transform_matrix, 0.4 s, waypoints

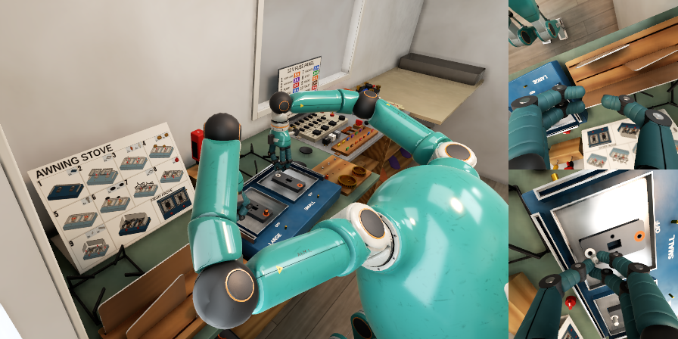R 539 1 117, -9 0 -100, -99 6 9, 0, tips 0 -7 144, 12 13 147, -12 -1 143. L 331 391 224, 0 0 -100, 25 97 0, 20, tips 0 19 129, 12 -18 131, -12 -18 131. Base. Camera -137 725 752, 62 -56 -55, -64 -76 5
right matrix: -0.062 -0.994 -0.087 0.539 -0.998 0.062 0.000 0.001 0.005 0.087 -0.996 0.117; gripper: 0.000; thumb: 0.000 -0.007 0.144; index: 0.012 0.013 0.147; middle: -0.012 -0.001 0.143
left matrix: -0.967 0.253 0.001 0.331 0.253 0.967 -0.002 0.391 -0.002 -0.002 -1.000 0.224; gripper: 0.020; thumb: 0.000 0.019 0.129; index: 0.012 -0.018 0.131; middle: -0.012 -0.018 0.131
base: 0.000 0.000 0.000

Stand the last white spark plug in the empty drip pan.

right matrix: -0.063 -0.995 -0.082 0.542 -0.998 0.063 0.004 0.000 0.001 0.083 -0.997 0.112; thumb: 0.000 0.011 0.135; index: 0.012 -0.012 0.135; middle: -0.012 -0.009 0.138
left matrix: -0.968 0.253 0.001 0.331 0.253 0.968 -0.002 0.391 -0.002 -0.002 -1.000 0.224; gripper: 0.021; index: 0.012 -0.019 0.131; middle: -0.012 -0.019 0.131
base: 0.000 -0.001 0.001
